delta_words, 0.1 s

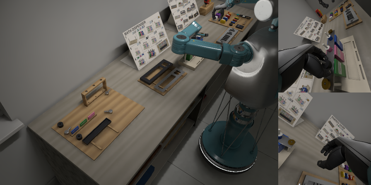R 612 896 1685, 0 100 0, -65 1 76, 28, tips 15 25 124, 24 68 126, 7 68 125. L 385 981 1454, 0 100 -1, -5 -1 -100, 34, tips 16 -22 124, 24 -72 125, 6 -71 125. Base. Camera 1139, 0 72 70, 100 -1 0

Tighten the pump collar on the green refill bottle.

R right 0t500500500i500500500m500500500 L up 1 away 1 ccw 26t499500500i500500500m500500500
